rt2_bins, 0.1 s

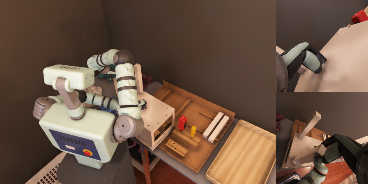R 418 23 489, 0 0 -100, 53 -85 0, 31, tips 13 16 105, 18 59 105, 4 59 105. L 452 -140 244, 36 -23 -91, -76 49 -42, 0, tips 18 -37 68, 15 -39 104, 5 -37 62. Base. Camera -495 -522 1373, 66 30 -69, 32 -94 -9

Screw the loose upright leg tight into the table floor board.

0 128 128 128 128 128 128 148 128 127 128 128 128 128 128 128 128 128 128 128 128 128 128 255 128 128 128 128 128 128 128 128 128 128 128 128
